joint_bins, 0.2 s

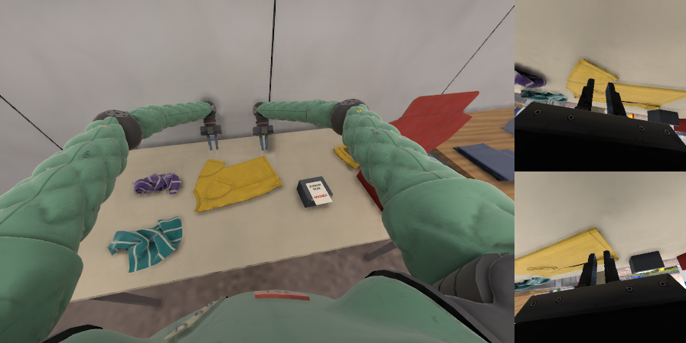R joints 80 19 -106 52 116 -106 31, 863 -167 66, -69 -1 -73, 2 -100 0, 14. L joints 82 12 -112 43 121 -101 29, 906 117 67, -62 -1 -79, 2 -100 0, 22. Torso joints 760. Base. Head -9 49. Camera 147 -13 715, 64 -10 -76, -15 -99 0

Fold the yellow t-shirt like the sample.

126 122 126 122 124 122 119 72 125 129 129 126 130 122 127 73 128 128 128 128 128 128
